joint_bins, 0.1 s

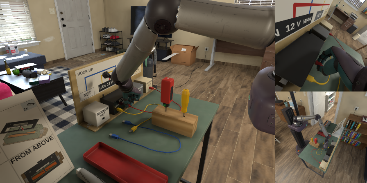R joints -25 81 -35 67 -5 36 111, 668 -60 803, 15 1 -99, 6 -100 0, 9, tips 15 33 124, 23 58 125, 6 57 125, -10 43 56, -22 42 51. Torso joints 778. Base. Camera 160 583 1261, 52 -74 -43, -82 -57 -2

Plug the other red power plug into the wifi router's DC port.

128 128 128 127 128 129 128 0 128 128 128 128 128 128 128 128 128 128 128 128 128 128 128 128 128 128 128
